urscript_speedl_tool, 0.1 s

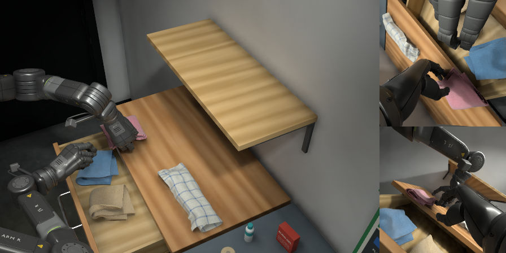R -313 930 868, 50 67 56, 44 -75 50, 22, tips 15 28 124, 23 65 125, 6 66 125, -10 40 66, -21 39 60. L -220 938 970, 3 72 69, -51 -58 63, 27, tips 15 -26 124, 24 -68 125, 6 -68 126, -10 -40 67, -21 -39 59. Base. Camera 1771, 0 68 73, 100 1 0

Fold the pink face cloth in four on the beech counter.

speedl(in_tool([0.000, 0.000, 0.000, 0.00, 0.00, 0.00]), a=5) # right
rq_move(195) # right
set_thumb([0.000, 0.000, 0.000]) # right
set_index([0.000, 0.000, 0.000]) # right
set_middle([0.000, 0.000, 0.000]) # right
set_ring([0.000, 0.000, 0.000]) # right
set_little([0.000, 0.000, 0.000]) # right
speedl(in_tool([-0.014, 0.009, -0.053, 0.31, 0.05, -0.11]), a=5) # left
rq_move(185) # left
set_thumb([0.000, 0.000, 0.000]) # left
set_index([0.000, 0.000, 0.000]) # left
set_middle([0.000, 0.000, 0.000]) # left
set_ring([0.000, 0.000, 0.000]) # left
set_little([0.000, 0.000, 0.000]) # left
set_base([0.000, 0.000, 0.00])
